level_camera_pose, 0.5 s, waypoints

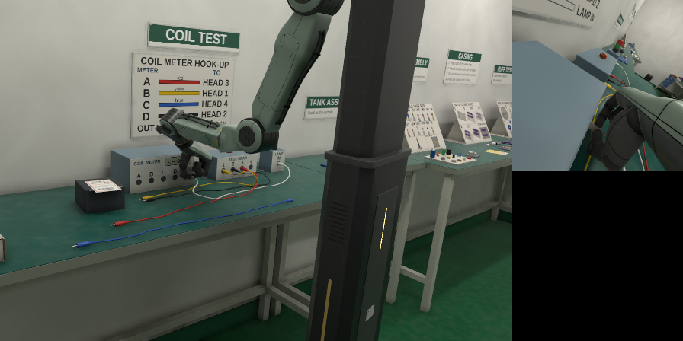R -193 476 1656, -8 99 9, 73 0 68, 0, tips 24 43 128, 26 66 130, 8 54 76, -14 51 68. Base. Camera 510, 2 25 97, 100 -8 0
R452619664492599509573500568000t500500500i500500500m500500500r500500500 B500500500

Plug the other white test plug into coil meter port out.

R450619665492599509573500568000t503516492i502485491
